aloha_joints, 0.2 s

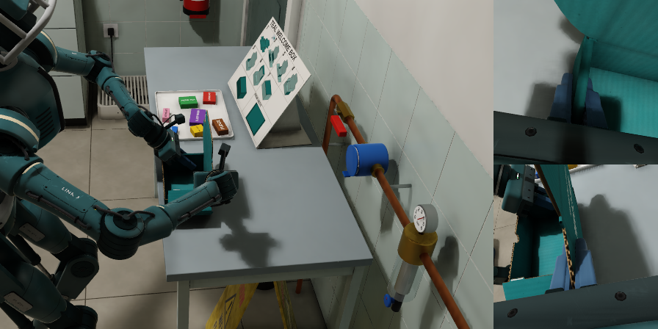R joints 70 35 -82 77 129 -51 -71, 532 -33 907, 1 85 -53, 100 -1 -1, 2. L joints 48 44 -78 114 13 -70 76, 498 158 806, 70 -1 -72, -2 -100 0, 10. Torso joints 372. Base. Camera 331 -1325 1948, 18 78 -60, 98 -17 7
[0.833, 0.769, -1.362, 1.983, 0.223, -1.229, 1.333, 0.09, 1.218, 0.618, -1.427, 1.351, 2.248, -0.890, -1.235, 0.02, 0.372, 0.000, 0.000, 0.000]

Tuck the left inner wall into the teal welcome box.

[0.802, 0.757, -1.380, 1.943, 0.171, -1.185, 1.360, 0.08, 1.215, 0.607, -1.428, 1.329, 2.257, -0.910, -1.239, 0.00, 0.370, 0.000, 0.000, 0.000]
